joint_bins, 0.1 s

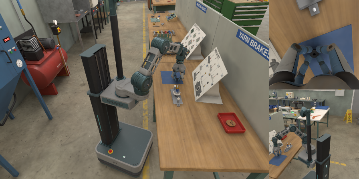R joints 14 -79 33 90 0 57 -70, 404 354 24, 0 0 -100, -71 70 0, 23, tips 0 -21 157, 21 0 157, 0 21 157, -21 0 157. Torso joints 578. Base. Camera 561 -870 827, -34 72 -61, 92 40 -4

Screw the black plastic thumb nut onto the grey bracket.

131 124 119 132 133 130 122 13 128 128 128 128 128 128 128 128 128 128 128 128 128 128 128 128
